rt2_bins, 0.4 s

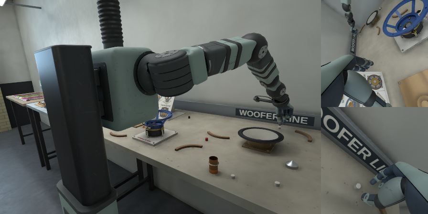R 695 -359 40, 6 -1 -100, 96 -27 6, 13, tips 12 21 104, 12 58 106, 6 36 62, -8 34 55. L 412 320 173, 1 0 -100, -34 94 -1, 81, tips 13 18 100, 17 -93 103, 3 -97 101, -11 -97 98. Base. Camera -290 -513 351, 70 67 -23, 68 -73 -7

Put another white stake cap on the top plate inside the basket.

0 131 133 123 127 127 128 212 128 128 128 128 128 128 128 128 128 128 128 128 128 128 128 128 128 128 0 128 128 128 128 128 128 128 128 128 128 128 128 128 128 128
